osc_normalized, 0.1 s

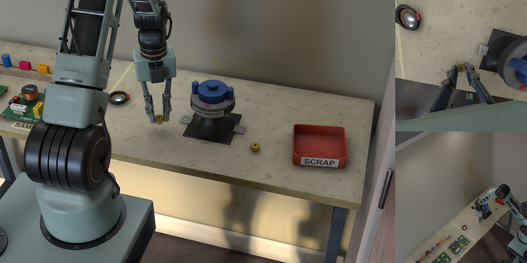R 511 50 58, -1 0 -100, 47 -89 -1, 23. Base. Camera -527 -402 944, 72 24 -64, 30 -95 -2

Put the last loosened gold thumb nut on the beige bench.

[0.001, 0.000, -0.044, 0.001, 0.001, -0.021, 0.78, 0.000, 0.000, 0.000]
